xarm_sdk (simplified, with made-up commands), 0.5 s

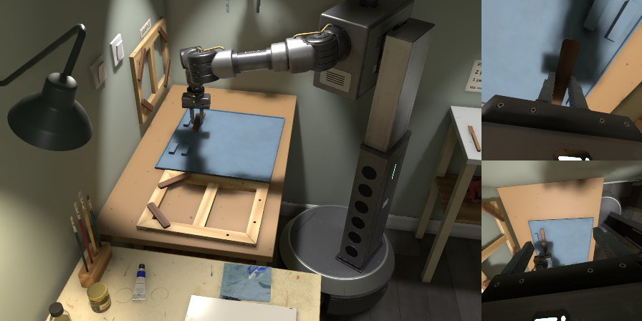R 571 32 452, 0 0 -100, -79 -61 0, 110. L 554 348 78, 1 0 -100, 81 59 1, 25. Base. Camera -615 1512 1163, 49 -61 -62, -78 -63 1
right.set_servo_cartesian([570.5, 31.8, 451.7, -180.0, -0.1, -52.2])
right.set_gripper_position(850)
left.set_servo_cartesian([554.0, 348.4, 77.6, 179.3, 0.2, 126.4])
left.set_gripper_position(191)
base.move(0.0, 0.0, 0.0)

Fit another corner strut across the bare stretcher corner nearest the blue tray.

right.set_servo_cartesian([570.5, 31.1, 451.6, -179.9, -0.1, -52.2])
left.set_servo_cartesian([415.8, 400.2, 76.6, 180.0, 0.1, 139.0])
left.set_gripper_position(0)
